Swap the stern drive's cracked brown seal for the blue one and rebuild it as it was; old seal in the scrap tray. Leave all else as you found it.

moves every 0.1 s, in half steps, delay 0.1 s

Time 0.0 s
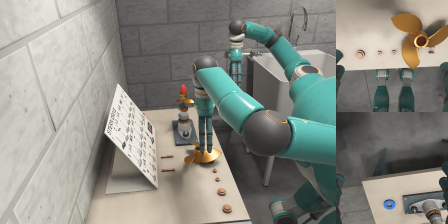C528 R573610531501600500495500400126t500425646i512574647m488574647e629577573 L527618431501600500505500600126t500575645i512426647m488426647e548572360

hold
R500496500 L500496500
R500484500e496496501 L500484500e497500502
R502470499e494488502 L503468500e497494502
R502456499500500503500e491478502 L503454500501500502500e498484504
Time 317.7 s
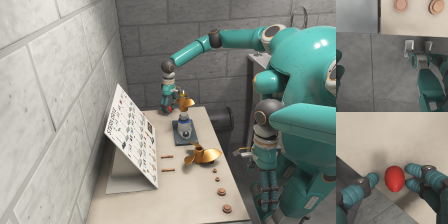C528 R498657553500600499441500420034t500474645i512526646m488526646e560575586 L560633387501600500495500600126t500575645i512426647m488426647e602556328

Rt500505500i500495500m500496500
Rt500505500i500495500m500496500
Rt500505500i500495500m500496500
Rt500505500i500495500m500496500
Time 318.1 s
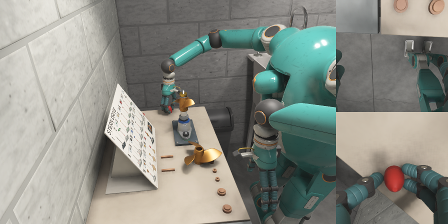C528 R498657553500600499441500420024t500480645i512520646m488522646e560575586 L560633387501600500495500600126t500575645i512426647m488426647e602556328

Rt500504498i500498499m500498499
Rt500516493i500489496m500489496
Rt500526486i500480491m500480492
Rt500530483i500475489m500476490
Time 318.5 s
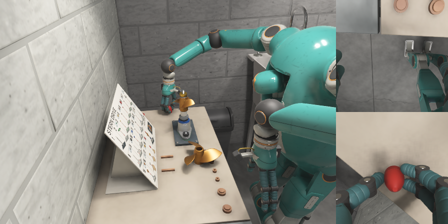C528 R498657553500600499441500420020t500483645i512519646m488520646e560575586 L560633387501600500495500600126t500575645i512426647m488426647e602556328

Rt500528484m500476490
Rt500528485m500475490
hold
hold
R500482500500496500500
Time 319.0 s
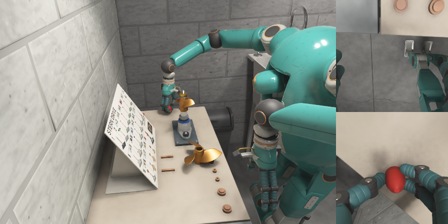C528 R498657553500600499441500420017t500485644i512518646m488520646e560575586 L560633387501600500495500600126t500575645i512426647m488426647e602556328

R500460500500492500500
R500432500500488500500
R501414502500486500500
R500400500500484500500
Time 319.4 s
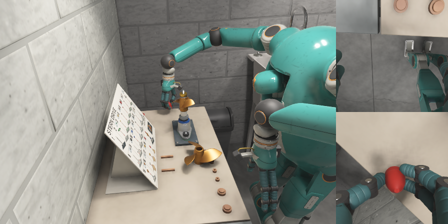C528 R498649553500600499445499417017t500485644i512518646m488520646e561572587 L560633387501600500495500600126t500575645i512426647m488426647e602556328

R500394500502482499500
R502392496502480499500
R504392489500478500500e502452499
R508396477500476500500
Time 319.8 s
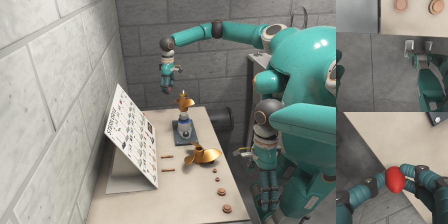C528 R498627552500600500456500410017t500485644i512518646m488520646e563563589 L560633387501600500495500600126t500575645i512426647m488426647e602556328

R513404460500476500500
R518418441500474500500
R522432423500472500500
R527454410500474497500
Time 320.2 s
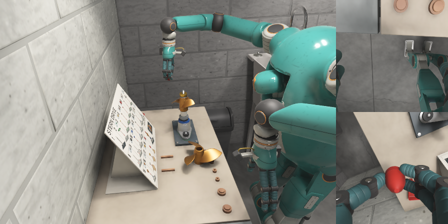C528 R500606544499600500474499404017t500485644i512518646m488520646e561555587 L560633387501600500495500600126t500575645i512426647m488426647e602556328

R530472403500476497500
R532490399500478500500e462494463
R532500396500480500500e462496459
R531506402499482498500
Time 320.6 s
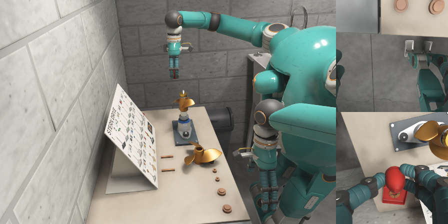C528 R506599524500600500492500400017t500485644i512518646m488520646e554553580 L560633387501600500495500600126t500575645i512426647m488426647e602556328

R527506410499482498500
R522510429500486500500
R516506451498492501500
R509502476
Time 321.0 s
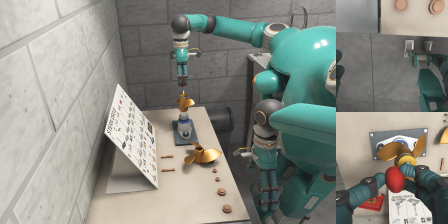C528 R512601505500600500504500400017t500485644i512518646m488520646e546554570 L560633387501600500495500600126t500575645i512426647m488426647e602556328

R502500493
hold
hold
R500506500500498500500t500527486m500475489
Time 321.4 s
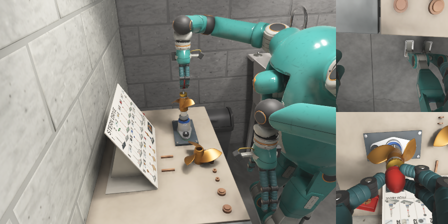C528 R514601502500600499506499400017t500485644i512518646m488520646e545554569 L560633387501600500495500600126t500575645i512426647m488426647e602556328

R502512499
R500510497
hold
R500500500
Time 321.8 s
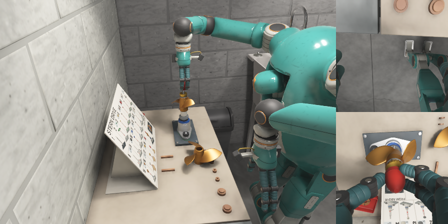C528 R514603502500600499507499400017t500484644i512518646m488519646e545555569 L560633387501600500495500600126t500575645i512426647m488426647e602556328

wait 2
R500504500
R500508500
R500512500
R500510500
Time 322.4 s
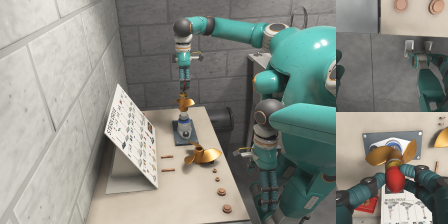C528 R514603502500600499507499400017t500484644i512518646m488519646e545555569 L560633387501600500495500600126t500575645i512426647m488426647e602556328

R500512500
R500514503
R500514503
R501510502
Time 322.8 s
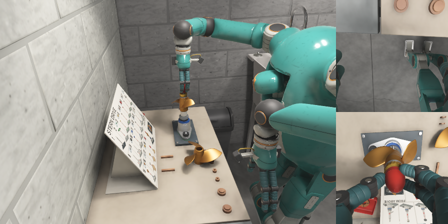C528 R514606501500600499507499400017t500484644i512518646m488519646e545556569 L560633387501600500495500600126t500575645i512426647m488426647e602556328

R501510502
R500512503
R501516504
R501518504
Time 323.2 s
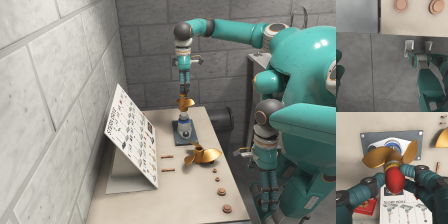C528 R513607501500600499507499400017t500484644i512518646m488519646e545557569 L560633387501600500495500600126t500575645i512426647m488426647e602556328

R501522504
R501526504t500528484m500477490
R501530504
R501534504
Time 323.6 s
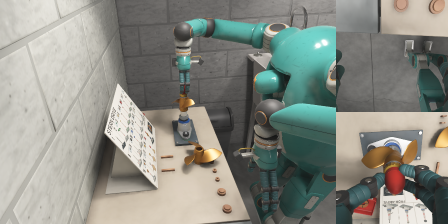C528 R513607501499600498507499400017t500484644i512517645m488519645e545557569 L560633387501600500495500600126t500575645i512426647m488426647e602556328

R501536504
R501538504
R501538504
hold
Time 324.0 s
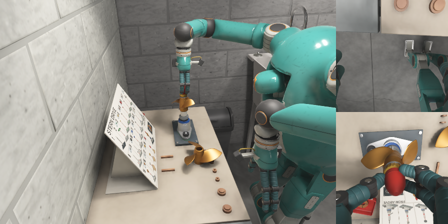C528 R514608501499600498507498400016t500485643i512517645m488519644e545558570 L561633387501600500495500600126t500575645i512426647m488426647e602556328

R497502502502500499500 L496500501
hold
R498506501502500499500
hold
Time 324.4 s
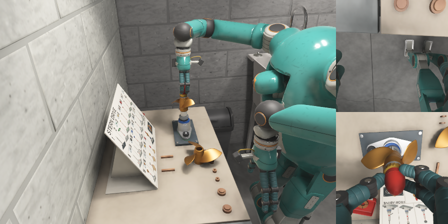C528 R514607501500600498506498400017t500484643i512517645m488519645e545558570 L560634387501600500495500600126t500575645i512426647m488426647e602557328

hold
hold
R500502503503500498500 L500502500
R500498503
